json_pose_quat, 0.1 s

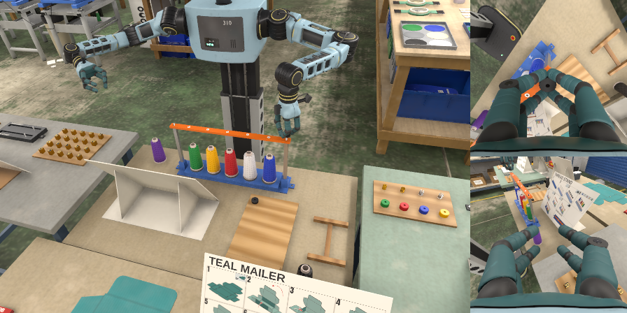R 364 -477 342, 43 81 -40, 88 -47 0, 28, tips 18 -22 131, 19 22 131, -19 22 131, -19 -22 131. L 444 342 274, 0 0 -100, 74 67 0, 0, tips 19 5 130, 19 -10 130, -19 -8 131, -19 5 131. Base. Camera 1393 500 968, -72 -27 -64, -30 95 -7
{"right": {"position": [0.364, -0.477, 0.342], "rotation": [0.281, -0.717, -0.432, -0.469], "gripper": 0.028, "thumb": [0.018, -0.022, 0.131], "index": [0.019, 0.022, 0.131], "middle": [-0.019, 0.022, 0.131], "ring": [-0.019, -0.022, 0.131]}, "left": {"position": [0.444, 0.342, 0.274], "rotation": [0.001, -0.404, -0.915, -0.001], "gripper": 0.000, "thumb": [0.019, 0.005, 0.130], "index": [0.019, -0.010, 0.130], "middle": [-0.019, -0.008, 0.131], "ring": [-0.019, 0.005, 0.131]}, "base": [0.000, 0.000, 0.000]}

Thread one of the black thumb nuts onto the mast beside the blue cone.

{"right": {"middle": [-0.019, 0.023, 0.131], "ring": [-0.019, -0.023, 0.131]}, "left": {"position": [0.444, 0.342, 0.270], "thumb": [0.019, 0.002, 0.129], "index": [0.019, -0.004, 0.128], "middle": [-0.019, 0.000, 0.128], "ring": [-0.019, -0.002, 0.128]}}
